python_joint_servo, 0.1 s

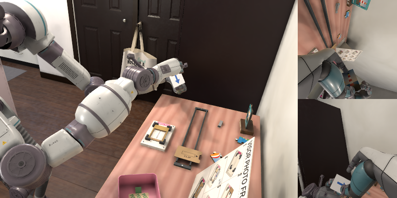R joints 83 25 -56 100 55 -34 53, 781 181 299, 4 81 -59, 86 27 44, 27, tips 21 25 153, 22 91 155, 9 54 93. L joints 57 13 18 70 102 -95 82, 807 265 224, -7 -74 67, -50 61 61, 31, tips 22 -23 153, 22 -93 154, 9 -55 81. Torso joints 472. Base. Camera 878 -799 776, -16 83 -54, 97 22 4
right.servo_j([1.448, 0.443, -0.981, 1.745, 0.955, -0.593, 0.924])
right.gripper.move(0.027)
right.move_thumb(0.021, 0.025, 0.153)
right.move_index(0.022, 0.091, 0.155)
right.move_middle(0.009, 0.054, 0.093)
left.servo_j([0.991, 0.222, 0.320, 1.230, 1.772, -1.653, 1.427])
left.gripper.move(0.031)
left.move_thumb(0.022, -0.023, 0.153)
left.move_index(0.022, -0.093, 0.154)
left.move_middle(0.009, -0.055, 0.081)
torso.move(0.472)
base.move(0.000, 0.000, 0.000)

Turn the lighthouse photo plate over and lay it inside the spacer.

right.servo_j([1.411, 0.359, -0.959, 1.710, 0.839, -0.590, 0.999])
right.gripper.move(0.028)
left.servo_j([0.941, 0.221, 0.320, 1.280, 1.867, -1.582, 1.534])
left.gripper.move(0.015)
left.move_thumb(0.021, -0.026, 0.152)
left.move_index(0.022, -0.090, 0.154)
